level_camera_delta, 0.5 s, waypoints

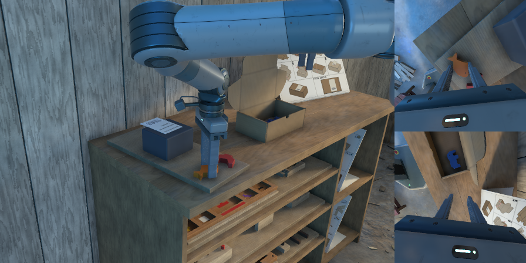R 419 371 1472, 0 100 0, -31 0 95, 44. L 47 552 981, 0 100 0, -31 0 95, 48. Base. Camera 583, 1 41 91, 100 -3 0

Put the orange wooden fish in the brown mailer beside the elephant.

R500500500 L505414506500502500490 B500500500
